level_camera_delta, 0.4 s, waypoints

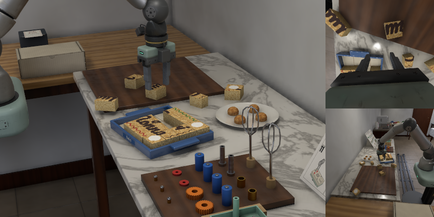R -42 552 1526, -3 100 -1, 77 3 64, 58. Base. Camera 1441, -2 38 92, 100 5 0

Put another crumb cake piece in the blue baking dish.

R495508581502492496500 B500500500
